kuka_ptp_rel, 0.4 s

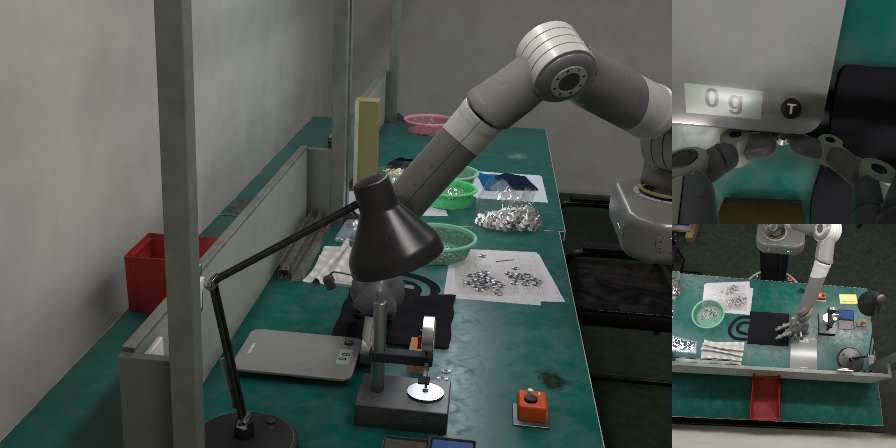R joints -46 60 -34 99 41 35 61, 608 175 4, 12 -6 -99, 7 -100 7, 13, tips 0 -20 157, 30 125 157, 0 16 160, -30 125 157. Torso joints 774. Camera 423 1711 779, 15 -94 -32, -99 -17 2

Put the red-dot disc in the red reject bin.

PTP_REL {A1 -0.13, A2 -0.35, A3 -0.18, A4 0.24, A5 -0.20, A6 0.16, A7 0.00}
GRIP(0.0)
SET_thumb({thumb_x 0.0, thumb_y 0.5, thumb_z -1.5})
SET_index({index_x 0.0, index_y -6.8, index_z 5.9})
SET_middle({middle_x 0.0, middle_y -4.1, middle_z -2.2})
SET_ring({ring_x 0.0, ring_y -7.1, ring_z 6.1})
